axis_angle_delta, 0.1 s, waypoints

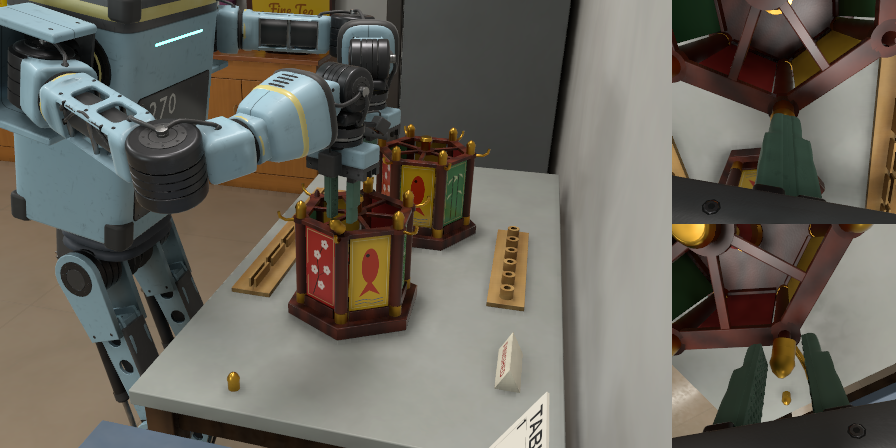R 460 -134 234, 0 0 -100, 95 -30 0, 28. L 450 63 239, 1 1 -100, -95 30 0, 0. Base. Camera 765 -1131 690, -27 87 -42, 95 30 0

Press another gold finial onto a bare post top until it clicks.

right position: -0.1 0.0 1.0; rotation: 0.20 -0.61 -0.77 0.7
left position: 0.0 0.0 0.0; rotation: -0.85 -0.40 -0.34 0.4; gripper: 0.0
base: 0.0 0.0 0.0
